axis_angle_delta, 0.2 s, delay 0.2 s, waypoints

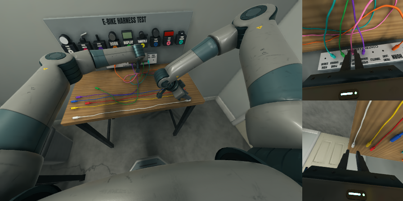R 482 -307 62, 6 -70 -71, 100 9 0, 28. L 851 -32 84, 71 1 -71, -1 100 0, 12. Base. Camera 129 -14 554, 58 -10 -81, -17 -99 0

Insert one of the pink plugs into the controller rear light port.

right position: 0.0 0.1 0.0
left position: -0.2 0.1 0.2; rotation: -0.24 -0.01 0.97 0.4; gripper: 0.0
base: 0.0 0.0 0.0
